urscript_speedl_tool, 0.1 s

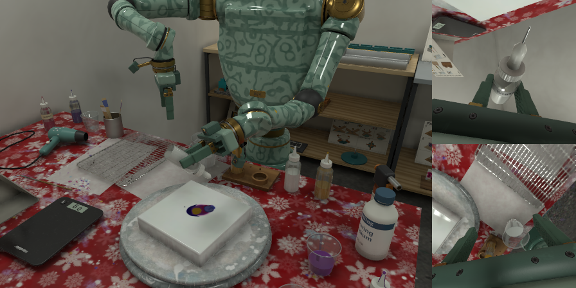R -157 398 979, 0 100 -1, -28 1 96, 100. L -84 401 672, -83 25 -50, 41 -33 -85, 37. Base. Camera 623, -1 47 88, 100 2 0

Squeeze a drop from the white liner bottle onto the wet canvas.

speedl(in_tool([0.000, 0.000, 0.000, 0.00, 0.00, 0.00]), a=5) # right
rq_move(23) # right
speedl(in_tool([0.075, 0.009, 0.157, 0.11, -0.10, -1.08]), a=5) # left
rq_move(172) # left
set_base([0.000, 0.000, 0.00])
